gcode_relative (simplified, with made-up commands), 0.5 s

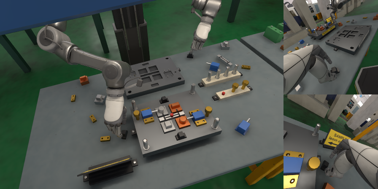R 697 -209 57, 0 0 -100, 88 -47 0, 24, tips 14 22 134, 16 79 135, 7 47 81, -11 44 71. L 313 276 57, -15 -25 -96, -86 50 1, 22, tips 14 -24 134, 16 -77 135, 7 -48 80, -11 -44 71. Base. Camera 1077 -161 643, -67 9 -74, 26 96 -11

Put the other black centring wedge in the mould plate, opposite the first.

T1 G91 G1 X0.0 Y0.0 Z0.0 A0.0 B0.0 C0.0 S23.8
T2 G91 G1 X2.3 Y-2.3 Z-17.3 A-0.6 B0.1 C-2.7 S13.1
T2 M100 (thumb) 1.4 -8.3 0.1
T2 M100 (index) -0.2 4.5 -0.1
